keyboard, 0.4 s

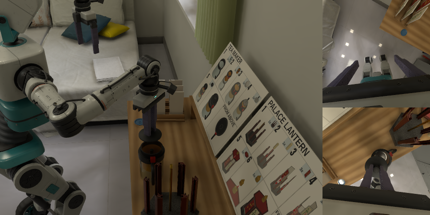R -40 723 924, 0 100 0, -54 0 -84, 22. L -333 585 1368, 0 100 0, 65 0 -76, 128. Base. Camera 926, 0 56 83, 100 0 0

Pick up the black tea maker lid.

R> d5 f21 s24 x22
